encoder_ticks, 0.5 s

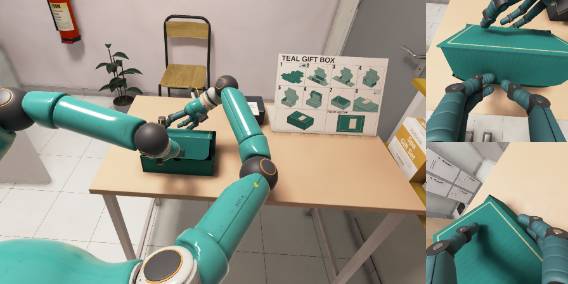R joints 102 59 -41 63 115 -87 79, 652 -150 102, 0 72 -69, 64 -54 -55, 72, tips 0 -39 146, 12 42 147, -12 58 147. L joints 146 20 -86 92 -105 89 15, 505 -155 111, 62 1 -78, 2 -100 0, 10, tips 0 15 146, 12 -12 146, -12 -13 147. Torso joints 308. Base. Camera -64 -291 667, 75 1 -66, 4 -100 4
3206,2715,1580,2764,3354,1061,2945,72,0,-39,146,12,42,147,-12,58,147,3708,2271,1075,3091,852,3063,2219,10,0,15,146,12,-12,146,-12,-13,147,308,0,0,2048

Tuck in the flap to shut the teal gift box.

3203,2717,1580,2772,3355,1061,2952,95,0,-57,145,12,56,147,-12,54,147,3684,2276,1097,3010,906,3046,2127,8,0,13,146,12,-11,147,-12,-12,146,308,0,0,2048
